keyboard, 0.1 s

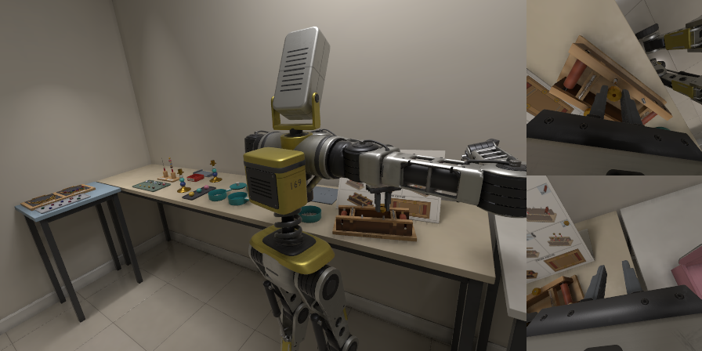R 650 374 812, 45 70 55, 78 0 -63, 29. L 399 475 930, 0 100 0, -100 0 -6, 24. Base. Camera 592, -3 31 95, 99 11 0

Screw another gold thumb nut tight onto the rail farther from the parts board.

L> f2 s3 x23
